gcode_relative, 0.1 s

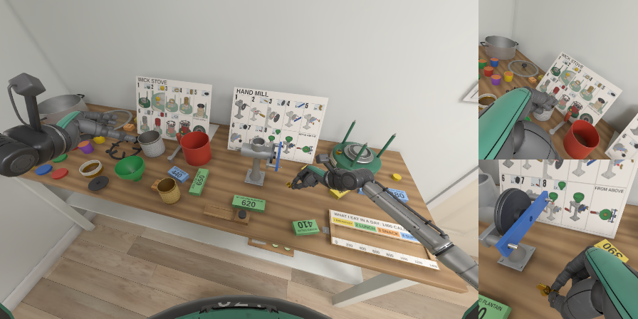R 484 -203 98, -3 60 -80, 97 -18 -17, 0, tips 15 40 123, 17 54 124, 7 45 63, -10 43 56, -21 41 51. L 469 302 367, 58 -58 -57, -71 -70 -1, 96, tips 15 12 123, 21 -106 124, 4 -106 125, -13 -107 122, -28 -104 102. Base. Head 0 46. Camera 81 0 649, 70 0 -72, 0 -100 0

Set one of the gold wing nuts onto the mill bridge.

T1 G91 G1 X4.0 Y-1.6 Z3.0 A2.4 B0.6 C-0.8 S0.0
